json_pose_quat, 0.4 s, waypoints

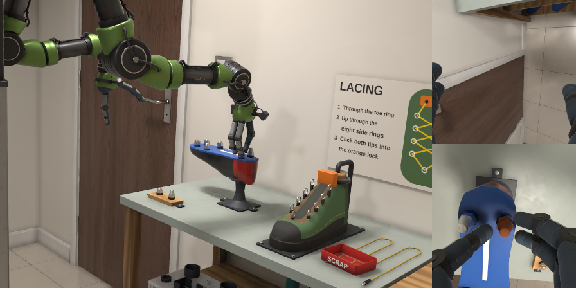R 611 -135 970, 0 0 -100, -88 -47 0, 23, tips 0 -21 145, 12 19 146, -12 19 147. L 363 263 1036, 53 8 -85, -84 -13 -53, 126, tips 0 75 145, 12 -74 147, -12 -74 147. Base. Camera -213 -1488 1287, 47 86 -19, 88 -46 6
{"right": {"position": [0.611, -0.135, 0.970], "rotation": [0.001, -0.859, 0.513, 0.000], "gripper": 0.023, "thumb": [0.000, -0.021, 0.145], "index": [0.012, 0.019, 0.146], "middle": [-0.012, 0.019, 0.147]}, "left": {"position": [0.363, 0.263, 1.036], "rotation": [0.209, -0.729, 0.626, -0.181], "gripper": 0.126, "thumb": [0.000, 0.075, 0.145], "index": [0.012, -0.074, 0.147], "middle": [-0.012, -0.074, 0.147]}, "base": [0.000, 0.000, 0.000]}

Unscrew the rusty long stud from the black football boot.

{"right": {"position": [0.611, -0.134, 0.968], "rotation": [0.001, -0.866, 0.500, 0.001], "gripper": 0.013, "thumb": [0.000, -0.015, 0.145], "index": [0.012, 0.014, 0.146], "middle": [-0.012, 0.013, 0.146]}, "left": {"position": [0.362, 0.263, 1.037]}}
